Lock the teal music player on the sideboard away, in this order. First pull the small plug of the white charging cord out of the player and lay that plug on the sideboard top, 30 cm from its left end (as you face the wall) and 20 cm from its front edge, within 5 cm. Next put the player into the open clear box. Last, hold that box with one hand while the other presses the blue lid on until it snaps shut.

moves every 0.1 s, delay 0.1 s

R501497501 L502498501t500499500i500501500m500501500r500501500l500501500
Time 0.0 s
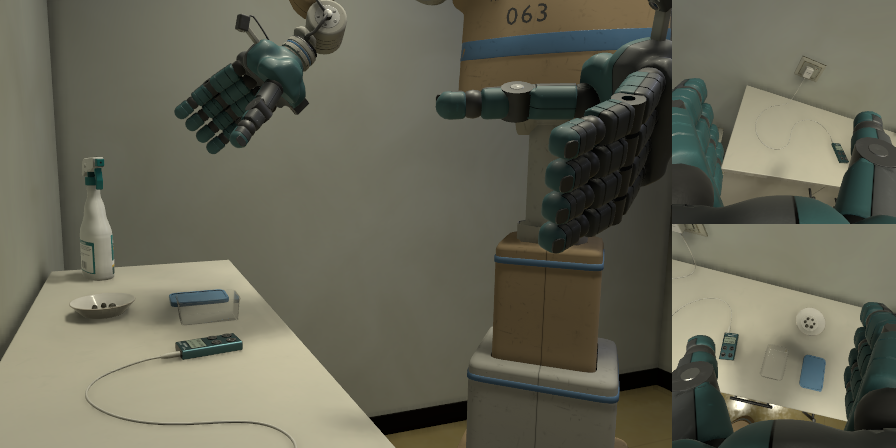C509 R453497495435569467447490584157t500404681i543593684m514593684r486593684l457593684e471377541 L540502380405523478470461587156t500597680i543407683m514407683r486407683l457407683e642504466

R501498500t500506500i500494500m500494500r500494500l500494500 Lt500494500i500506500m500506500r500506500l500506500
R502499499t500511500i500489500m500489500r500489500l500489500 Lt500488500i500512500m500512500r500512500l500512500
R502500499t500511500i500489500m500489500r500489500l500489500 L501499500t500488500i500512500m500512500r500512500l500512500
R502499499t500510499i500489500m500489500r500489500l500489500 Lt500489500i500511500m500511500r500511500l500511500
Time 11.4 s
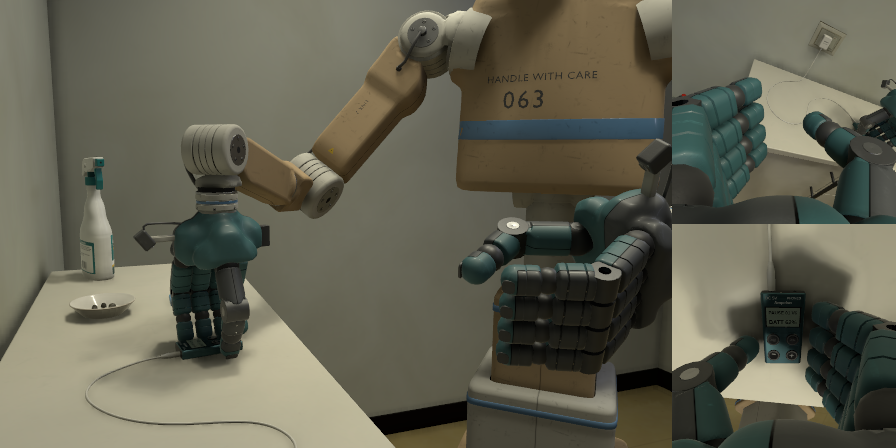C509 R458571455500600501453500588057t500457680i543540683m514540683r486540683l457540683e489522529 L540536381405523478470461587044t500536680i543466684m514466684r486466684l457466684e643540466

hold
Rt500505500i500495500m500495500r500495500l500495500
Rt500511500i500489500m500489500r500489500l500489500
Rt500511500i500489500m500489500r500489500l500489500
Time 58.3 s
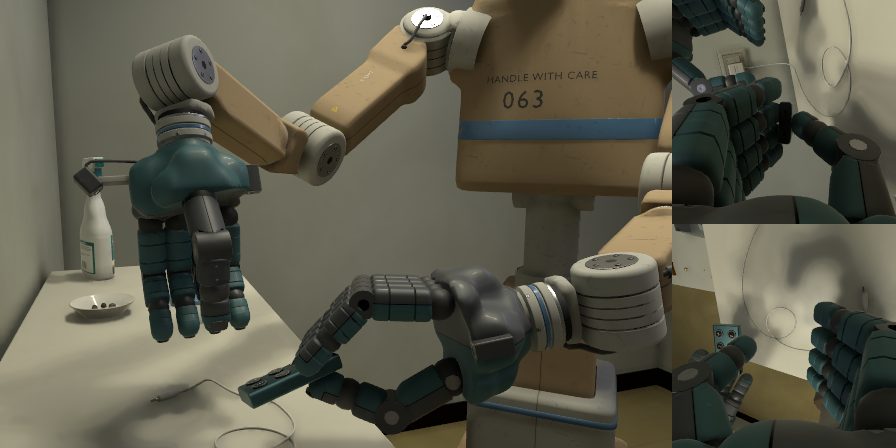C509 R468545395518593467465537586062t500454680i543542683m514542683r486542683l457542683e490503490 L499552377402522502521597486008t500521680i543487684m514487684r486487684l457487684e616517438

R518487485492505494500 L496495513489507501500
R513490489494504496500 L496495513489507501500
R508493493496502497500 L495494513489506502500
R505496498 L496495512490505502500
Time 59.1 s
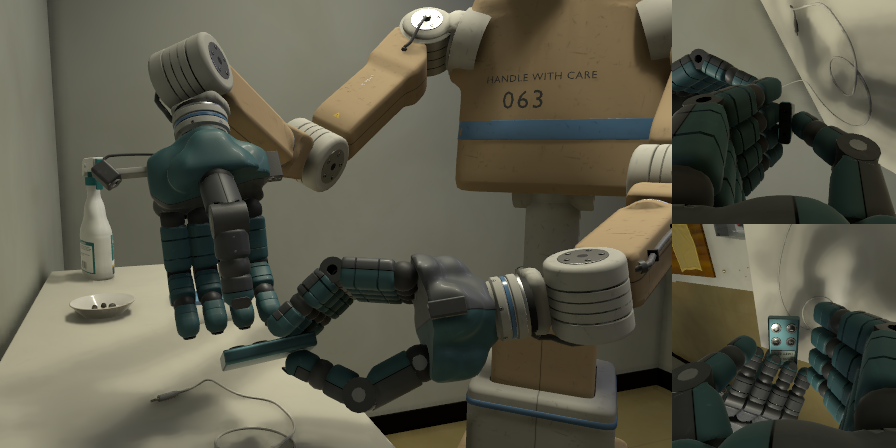C509 R475540388523586455475550583062t500454680i543542683m514542683r486542683l457542683e491506491 L494550384403521511514589456008t500521680i543487684m514487684r486487684l457487684e612514438

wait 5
L503497502
hold
hold
hold
R502500500
R503502499
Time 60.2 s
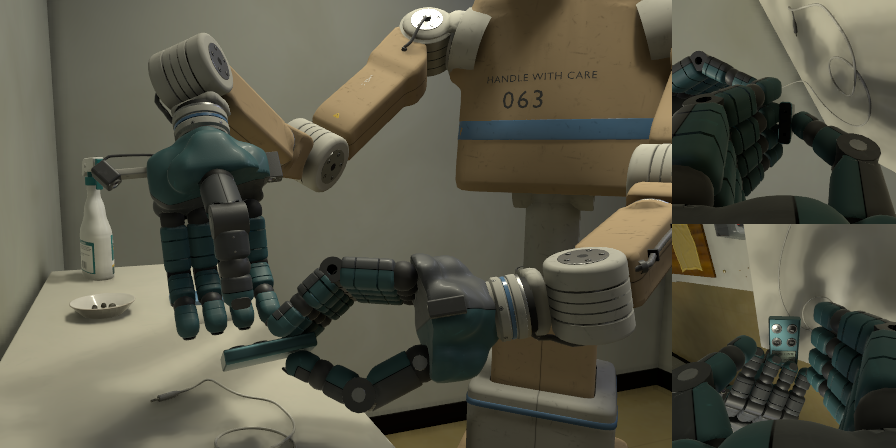C509 R475540388523586455475550583062t500454680i543542683m514542683r486542683l457542683e491506492 L494550384403521512514589456008t500521680i543487684m514487684r486487684l457487684e612514438

R504506497
R504508496500500499500
R505510495
R505510495500501499500
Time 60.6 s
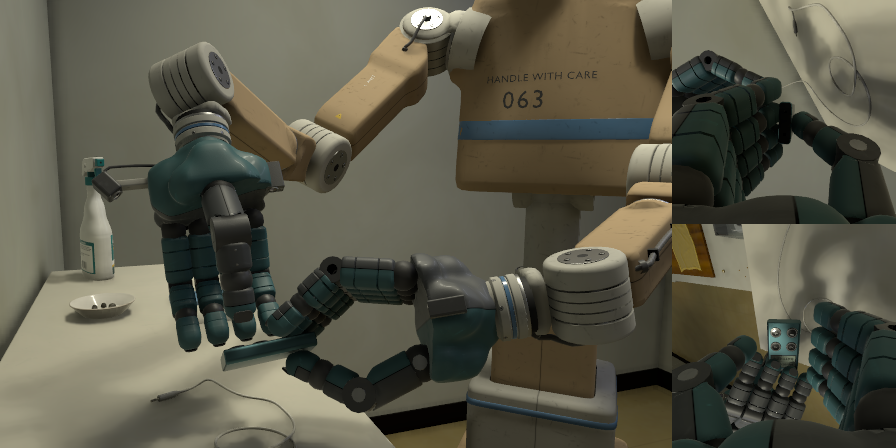C509 R476543387524586455475550583062t500454680i543542683m514542683r486542683l457542683e493507491 L494550384403521512514589456008t500521680i543487684m514487684r486487684l457487684e612514438

R505510495
R504509496
R503506497500500500500
R503503499
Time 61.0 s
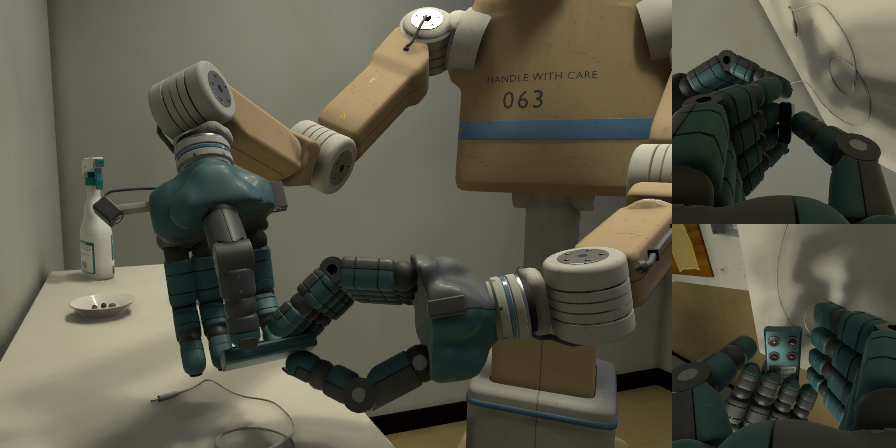C509 R477549384525586455476550583062t500454680i543542683m514542683r486542683l457542683e495507489 L494550384403521512514589456008t500521680i543487684m514487684r486487684l457487684e612514438

R502500500
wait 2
Rt500503500i500497500m500497500r500497500l500497500
Rt500505500i500495500m500495500r500495500l500495500
hold
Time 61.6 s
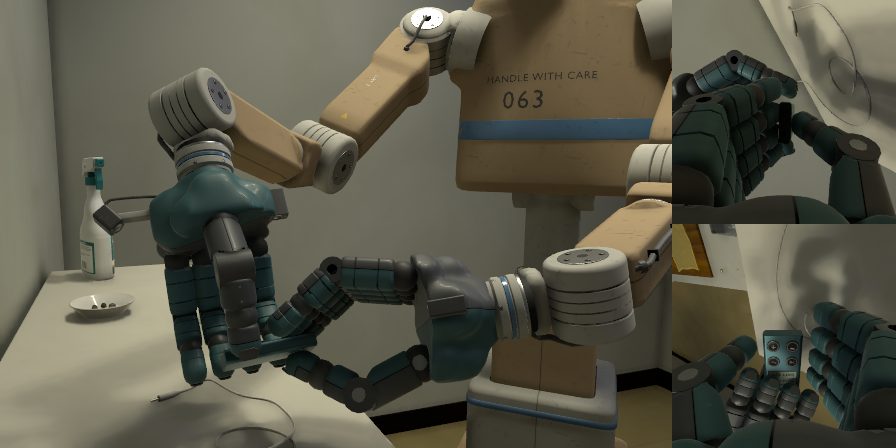C509 R477550384525586455476550583062t500454680i543542683m514542683r486542683l457542683e495507488 L494550384403521512514589456008t500521680i543487684m514487684r486487684l457487684e612514438

Rt500505500i500495500m500495500r500495500l500495500
Rt500505500i500495500m500495500r500495500l500495500
Rt500505500i500495500m500495500r500495500l500495500
Rt500505500i500495500m500495500r500495500l500495500
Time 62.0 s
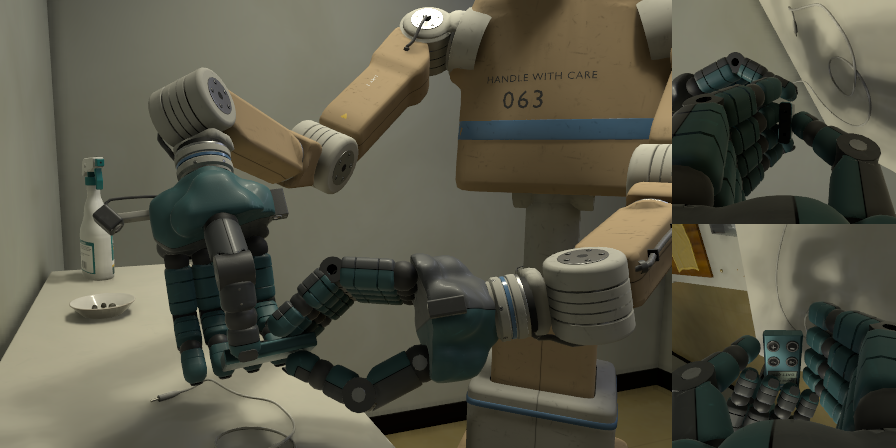C509 R477550383525586455476550583051t500459680i543536684m514536684r486536684l457536684e495507488 L494550384403521512514589456008t500521680i543487684m514487684r486487684l457487684e612514438

Rt500505500i500495500m500495500r500495500l500495500
Rt500505500i500495500m500495500r500495500l500495500
Rt500499500i500495500m500499500r500501500l500501500
Ri500495500m500501500r500501500l500501500
Ri500494500
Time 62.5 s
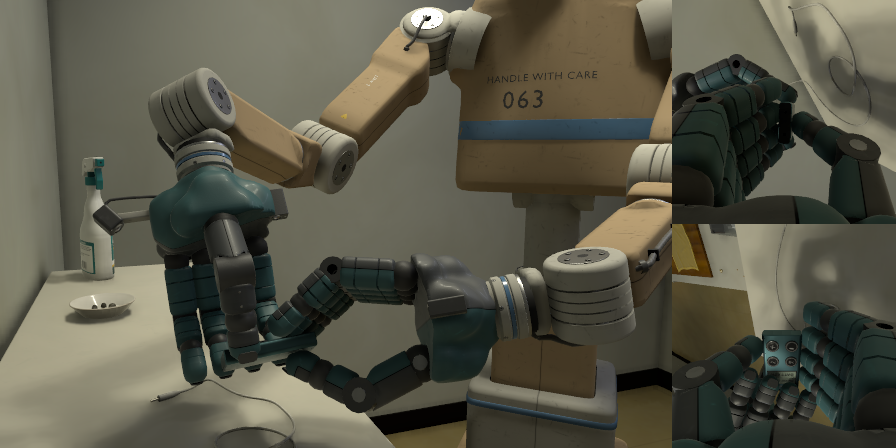C509 R477550384525586455476550583043t500462681i543531684m514531684r486531684l457531684e495507488 L494550384403521512514589456008t500521680i543487684m514487684r486487684l457487684e612514438

Rt500501500
Rt500501500
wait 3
Rt500505499i500497499m500497499r500497499l500497499
Rt500510498i500495499m500495499r500495499l500495499
Rt500514496i500494498m500494498r500494498l500494498
hold
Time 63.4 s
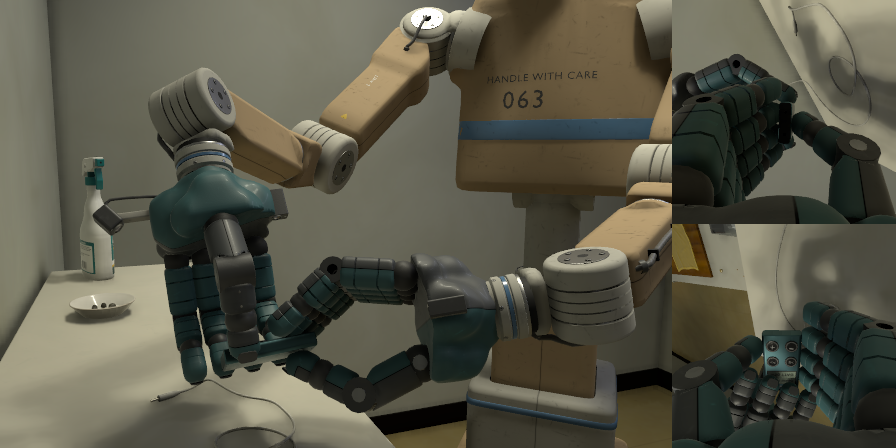C509 R477550384525586455476550583042t500463680i543530684m514530684r486530684l457530684e495507488 L494550384403521512514589456008t500521680i543487684m514487684r486487684l457487684e612514438

Rt500512497i500494498m500493498r500493498l500493498
Ri500494499
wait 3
R502497501
R503496501
hold
hold
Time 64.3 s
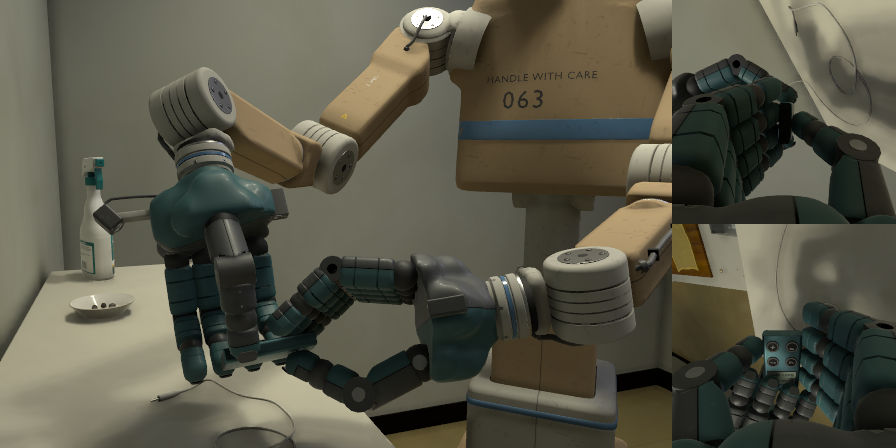C509 R477550384525586455476550583041t500464680i543530683m514530683r486530683l457530683e495507488 L494550384403521512514588456008t500521680i543487684m514487684r486487684l457487684e612514438

hold
Lt500491497i500505498m500505498r500505498l500505498
Lt500497499i500502499m500502499r500502499l500502499
Lt500501500i500499500m500499500r500499500l500499500
Lt500501500i500499500m500499500r500499500l500499500
Lt500502500i500498500m500498500r500498500l500498500
Lt500502500i500498500m500498500r500498500l500498500
Lt500506500i500493500m500493500r500493500l500493500
Li500493499m500492499r500491499l500493499
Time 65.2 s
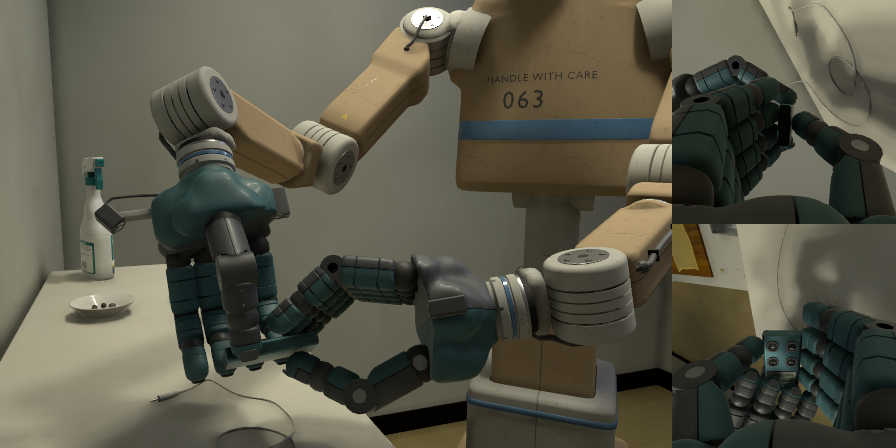C509 R478550383525586455476550583041t500464680i543530683m514530683r486530683l457530683e495507488 L494550384403521512514589456013t500523680i543484684m514484684r486484684l457484684e612514438

Lt500503500m500494499r500493499
Lt500499500r500497500
L503496503t500499500r500499500
L506495502
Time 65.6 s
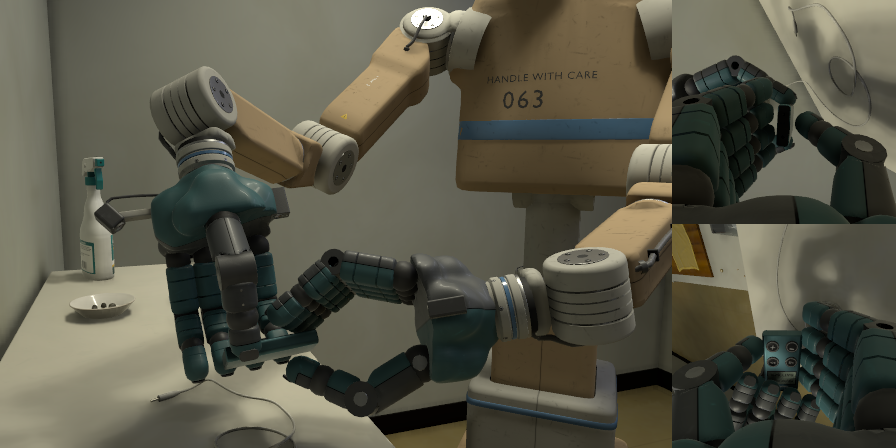C509 R478550383525586455476550583041t500464680i543530683m514530683r486530683l457530683e495507488 L494550384403521512514589456024t500527680i543477683m514477683r486477683l457477683e612514438

L509495502
L515495500
L519493500501500501500t500503500i500497500m500497500r500497500l500497500
R500498504501500500500 L523492499504499500500t500508500i500491500m500491500r500491500l500491500
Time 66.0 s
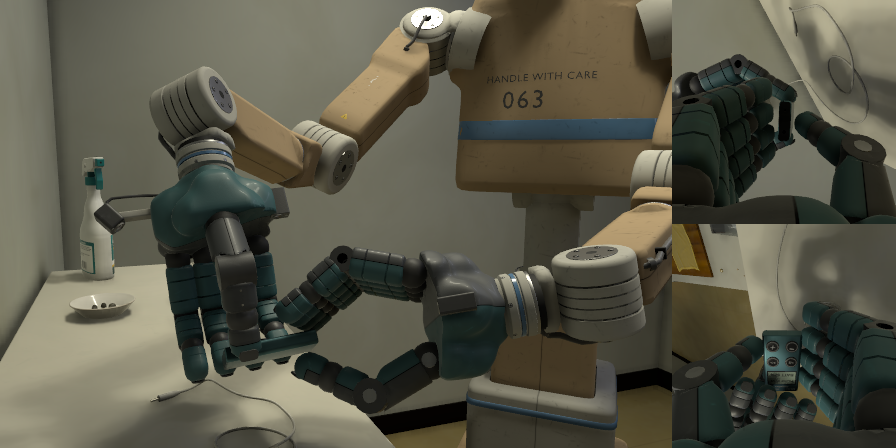C509 R477550384525586455476550583041t500464680i543530683m514530683r486530683l457530683e495507488 L496549384403521512514589456023t500526680i543477683m514477683r486477683l457477683e614517440

R499497509 L524489499507497500500t500513500i500487500m500487500r500487500l500487500
R496497517502500501500 L524489499511495500500
R494497523503500502500 L523489500514495500500t500502500i500499500m500499500r500499500l500499500
R492497528503500502500 L521491501516494499500t500504500i500498500m500498500r500498500l500498500
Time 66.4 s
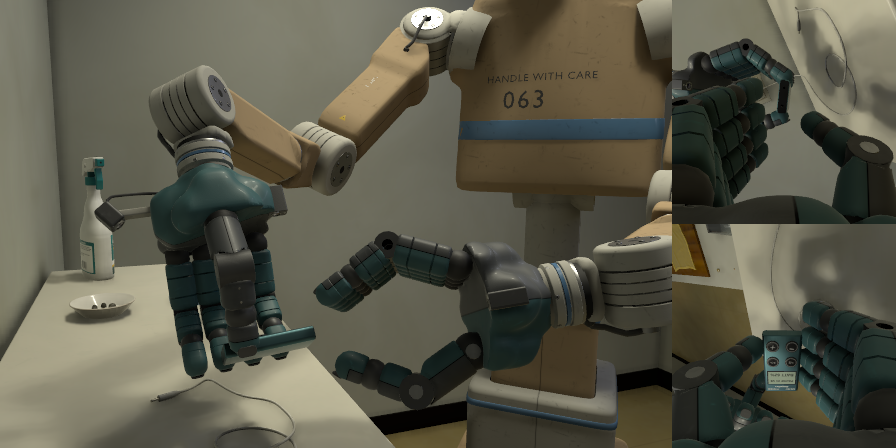C509 R476550387524587457476549584041t500464680i543530683m514530683r486530683l457530683e494508491 L507546383403521509517593466043t500535681i543466683m514466683r486466683l457466683e621524444

R491497532504499502500 L520494501516493499500t500508500i500493500m500493500r500493500l500493500
R489498537505499503500 L519498501516493499500t500514500i500486500m500486500r500486500l500486500
R488499540505499503500 L518500501517493500500t500518500i500483500m500483500r500483500l500483500
R487500543506500503500 L518501501517493500500t500520500i500482500m500482500r500482500l500482500
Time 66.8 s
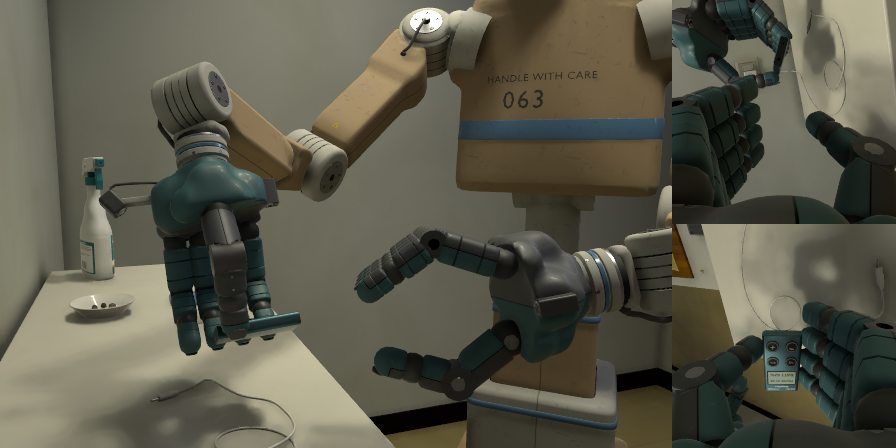C509 R472549401521590462474543586041t500464680i543530683m514530683r486530683l457530683e490511500 L515544383402521504521597491056t500541681i543460683m514460683r486460683l457460683e627529449

R486500545506500503500 L519501502517493499500t500521500i500482500m500482500r500482500l500482500
R485500547506499503500 L518501502517493499500t500522500i500481500m500481500r500481500l500481500
R485501547506499503500 L518501501516493499500t500522499i500481500m500481500r500481500l500481500
R485501547507499503500 L518501501516493499500t500522499i500481500m500481500r500481500l500481500
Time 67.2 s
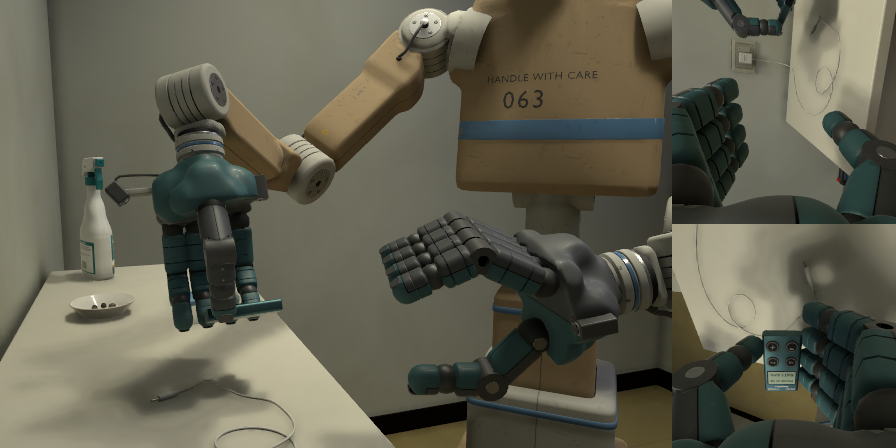C509 R465550420516594469471534589041t500464680i543530683m514530683r486530683l457530683e485513514 L523546383402522499522596519098t500562681i543438684m514438684r486438684l457438684e633533454

R486500546507499503500 L518501501517493499500t500521499i500485500m500485500r500485500l500485500
R485500546506499503500 L517501502517493499500t500520500i500482500m500482500r500482500l500482500
R485501547506499503500 L518501502517493499500i500489501m500489501r500489501l500489501
R485501547506500503500 L518501501516493499500i500492500m500492500r500492500l500492500
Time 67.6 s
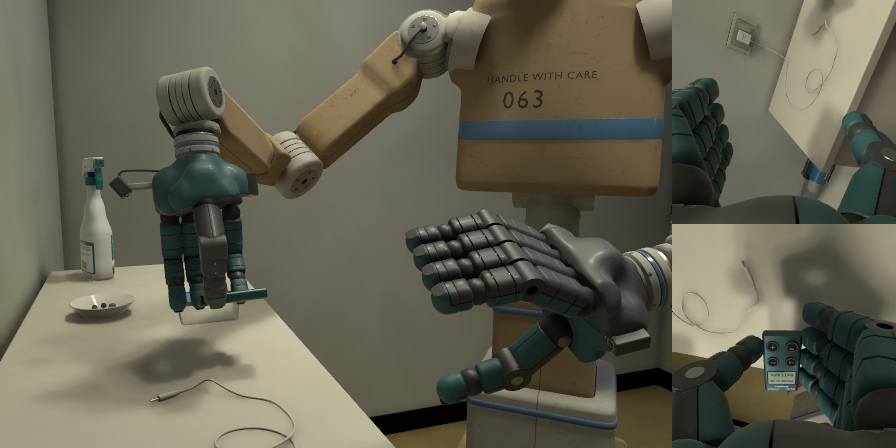C509 R458551441512597478469524592041t500464680i543530683m514530683r486530683l457530683e479512529 L530547383403525494520587545143t500586681i543417684m514417684r486417684l457417684e637536458

R486500546507500503500 L518501501516493499500t500506499i500495499m500495499r500495499l500495499
R486500546507499503500 L518501501517492499500
R485501547506499503500 L518501501517492499500
R485501547506500504500 L517501501517493499500i500499500m500499500r500499500l500499500
